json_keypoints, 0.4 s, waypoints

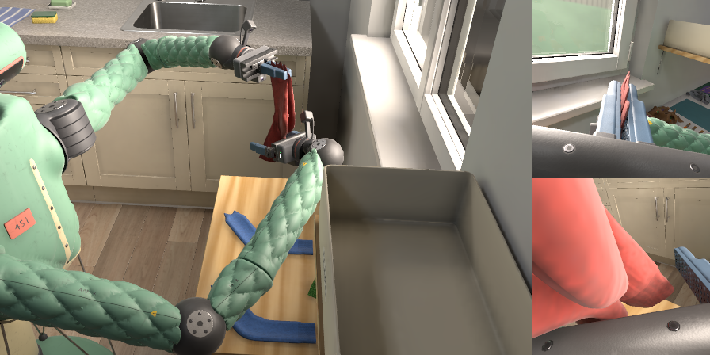R 556 466 196, -80 55 -24, 57 82 0, 105. L 592 431 406, 89 -46 4, -46 -88 -8, 4. Camera 897 -751 933, -23 79 -56, 96 29 3
{"right": {"points": [651.8, 400.2, 225.0, 520.4, 414.8, 196.4, 591.2, 517.6, 195.9]}, "left": {"points": [485.4, 486.8, 401.2, 586.2, 420.7, 404.9, 597.1, 441.6, 406.9]}}

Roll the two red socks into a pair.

{"right": {"points": [646.8, 402.6, 221.2, 515.4, 417.4, 192.7, 586.4, 520.1, 192.3]}, "left": {"points": [485.4, 486.5, 401.4, 587.0, 422.0, 405.2, 596.2, 439.6, 406.9]}}
